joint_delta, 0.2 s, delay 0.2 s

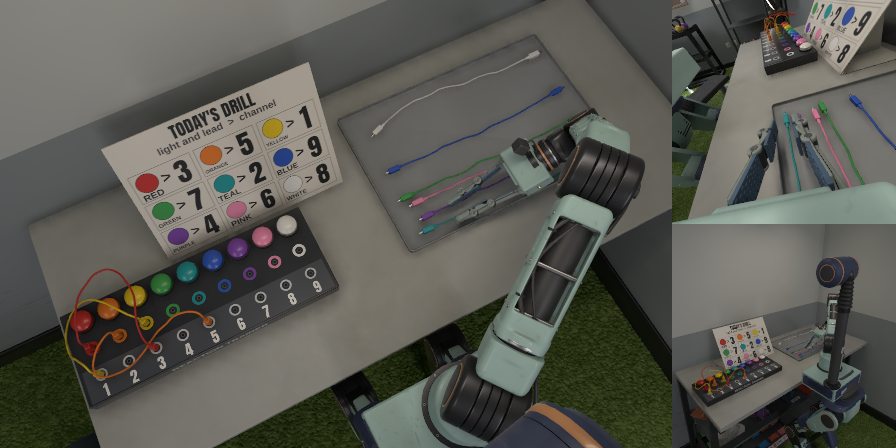R joints 53 56 -2 85 33 92 21, 371 -218 75, 4 86 -51, 100 -4 1, 26. Torso joints 281. Base. Camera 88 214 1178, 31 -15 -94, -45 -89 -1

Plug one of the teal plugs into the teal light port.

R504511500502507490496500 B500500500
